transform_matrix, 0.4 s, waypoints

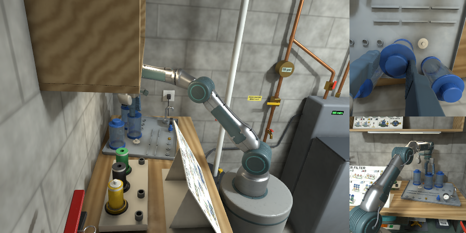R 716 -6 157, 0 0 -100, -10 100 0, 56. Base. Camera 51 1014 720, 34 -84 -42, -91 -40 7
matrix: -0.995 -0.096 0.003 0.716 -0.096 0.995 -0.004 -0.006 -0.002 -0.005 -1.000 0.157; gripper: 0.056
base: 0.000 0.000 0.000

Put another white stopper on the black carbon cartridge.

matrix: -0.995 -0.096 0.003 0.716 -0.096 0.995 -0.005 -0.006 -0.002 -0.005 -1.000 0.158; gripper: 0.030
